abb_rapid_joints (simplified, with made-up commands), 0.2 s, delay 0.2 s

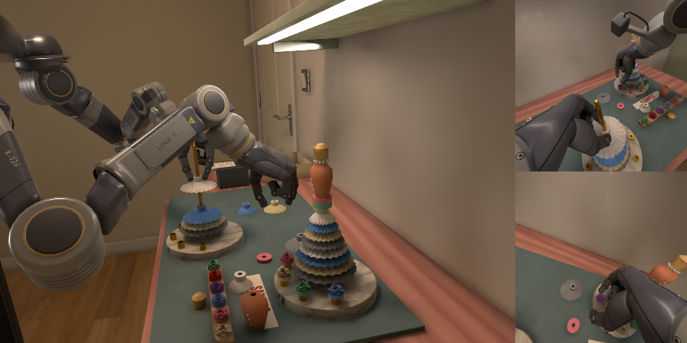R joints 39 52 -66 97 30 -79 54, 571 -139 992, 6 23 -97, 98 -19 1, 21, tips 15 21 124, 16 70 125, 7 43 74, -10 40 66, -21 39 59. L joints 45 50 -80 121 40 -75 61, 424 15 1020, -7 -44 -89, -98 17 -1, 9, tips 15 -29 125, 15 -61 126, 7 -44 66, -10 -41 59, -21 -41 53. Torso joints 629. Base. Camera 422 -805 1245, 16 95 -27, 98 -19 -7
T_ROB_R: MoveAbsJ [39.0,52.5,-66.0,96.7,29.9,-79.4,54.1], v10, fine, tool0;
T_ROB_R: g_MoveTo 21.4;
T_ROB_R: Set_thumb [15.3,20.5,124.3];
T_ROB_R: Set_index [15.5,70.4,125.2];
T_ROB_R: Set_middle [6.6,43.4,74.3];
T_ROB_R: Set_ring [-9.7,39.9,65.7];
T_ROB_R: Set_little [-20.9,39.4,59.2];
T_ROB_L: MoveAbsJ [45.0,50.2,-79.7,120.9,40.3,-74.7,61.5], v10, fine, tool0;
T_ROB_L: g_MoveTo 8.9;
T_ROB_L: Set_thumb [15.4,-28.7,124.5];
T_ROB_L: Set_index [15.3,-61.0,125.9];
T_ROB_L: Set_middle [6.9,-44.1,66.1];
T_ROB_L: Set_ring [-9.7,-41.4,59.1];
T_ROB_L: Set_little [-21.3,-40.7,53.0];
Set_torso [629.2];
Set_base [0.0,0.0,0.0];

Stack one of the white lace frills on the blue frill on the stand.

T_ROB_R: MoveAbsJ [34.1,48.8,-64.9,87.8,25.2,-70.4,59.5], v200, fine, tool0;
T_ROB_R: g_MoveTo 19.5;
T_ROB_R: Set_thumb [15.3,22.5,124.3];
T_ROB_R: Set_index [15.5,71.4,125.2];
T_ROB_R: Set_middle [5.6,43.4,74.3];
T_ROB_R: Set_ring [-9.7,39.9,66.7];
T_ROB_R: Set_little [-20.9,39.5,60.2];
T_ROB_L: MoveAbsJ [52.1,42.3,-90.2,117.4,32.6,-66.4,56.7], v300, fine, tool0;
T_ROB_L: g_MoveTo 0.0;
T_ROB_L: Set_thumb [16.3,-33.9,123.4];
T_ROB_L: Set_index [15.9,-54.2,124.0];
T_ROB_L: Set_middle [6.8,-44.1,65.5];
T_ROB_L: Set_ring [-9.8,-41.4,59.2];
T_ROB_L: Set_little [-21.3,-40.7,54.0];
